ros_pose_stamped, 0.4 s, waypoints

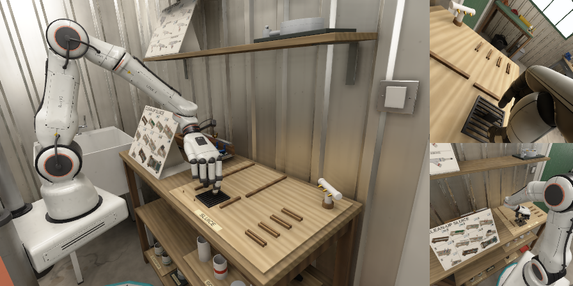R 378 -333 59, -10 -4 -99, -42 -91 8, 26, tips 21 33 177, 22 99 178, 9 62 105, -14 57 94, -30 55 85. Base. Camera -213 -814 483, 75 57 -33, 58 -81 -7
pose: {position: {x: 0.3781, y: -0.3335, z: 0.0591}, orientation: {x: 0.975, y: -0.215, z: -0.043, w: 0.030}}
gripper: {position: 0.0256}
thumb: {thumb_x: 0.0213, thumb_y: 0.0335, thumb_z: 0.1769}
index: {index_x: 0.0218, index_y: 0.0993, index_z: 0.1779}
middle: {middle_x: 0.0090, middle_y: 0.0615, middle_z: 0.1053}
ring: {ring_x: -0.0138, ring_y: 0.0574, ring_z: 0.0937}
little: {little_x: -0.0301, little_y: 0.0553, little_z: 0.0846}
base: {forward: 0.0000, left: 0.0000, turn_left: 0.000}

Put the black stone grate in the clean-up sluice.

pose: {position: {x: 0.3799, y: -0.3360, z: 0.0436}, orientation: {x: 0.975, y: -0.214, z: -0.041, w: 0.030}}
gripper: {position: 0.0257}
thumb: {thumb_x: 0.0215, thumb_y: 0.0335, thumb_z: 0.1771}
index: {index_x: 0.0217, index_y: 0.0993, index_z: 0.1778}
middle: {middle_x: 0.0090, middle_y: 0.0615, middle_z: 0.1054}
ring: {ring_x: -0.0139, ring_y: 0.0573, ring_z: 0.0930}
little: {little_x: -0.0298, little_y: 0.0555, little_z: 0.0838}
base: {forward: 0.0002, left: 0.0000, turn_left: 0.000}
